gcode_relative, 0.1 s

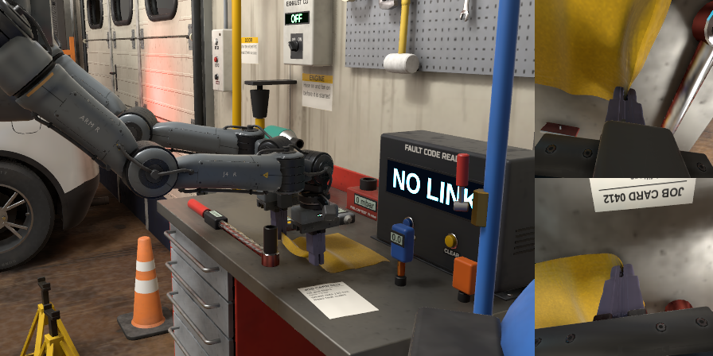R 645 -153 32, 6 1 -100, -98 -16 -6, 3. L 620 30 35, 6 2 -100, -98 -16 -6, 3. Base. Camera 180 -1297 493, 29 93 -22, 96 -29 0

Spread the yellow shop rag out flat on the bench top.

T1 G91 G1 X3.5 Y1.0 Z0.0 A0.0 B0.0 C0.0 S42.7
T2 G91 G1 X4.3 Y0.7 Z-0.1 A0.0 B0.0 C0.0 S43.1
